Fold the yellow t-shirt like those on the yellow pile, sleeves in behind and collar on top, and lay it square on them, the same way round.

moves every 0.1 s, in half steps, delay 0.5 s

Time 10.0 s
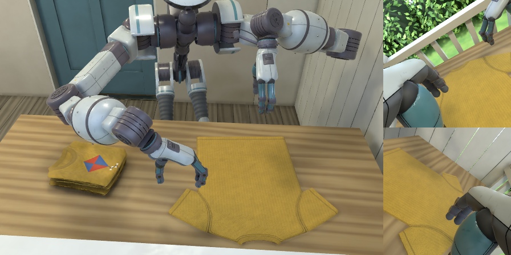C538 R495696437500600500600500500091t522502653i530613655m506614654e395676509 L561666501500600500494500600091t522498653i530387655m506386654e656652577

R499520498t500509500i500489500m500489500 L461534520501538502500t500491500i500511500m500510500e503514507
R500518500t500508500i500495500m500495500 L462536519500538500500t500492500i500505500m500505500e502516505
R500518500t500502500i500496500m500496500 L464536518501538502500t500498500i500504500m500504500
R500518500t500503500 L463538516501538502500t500497500
R500522500i500496499 L464540518501538502500i500504499
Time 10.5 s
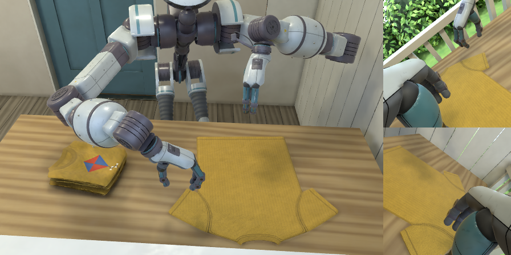C538 R495700437500600500600500500058t522519653i530597655m506596655e394678509 L552673505500600500522500598058t521481653i530403655m506404654e657657578

R502520499t499500500i500499500 L466540517501538502500t500501500i500501500
R502520499t500501500 L468538516501538502500t500499500
R500518500e496502502 L470538516500536500500
R500518500 L470540516500536500500
R500518500 L469542514500536500500e493520488
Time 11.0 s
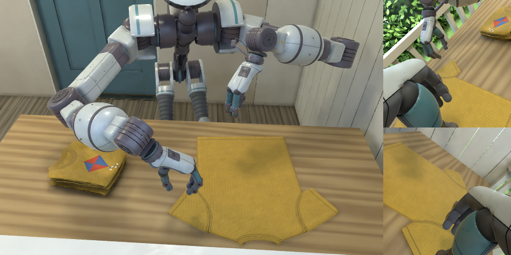C538 R495705437500600500600500500040t522527653i530588655m506587655e394681510 L542682510500600500553500585041t521473653i530412655m506412654e657662579

R501520502 L469542514501536502500
R500520500 L473542514503532501500
R500520500 L473544514503530501500
R503520501 L474546516500530500500
R503520501 L473546514500532500500
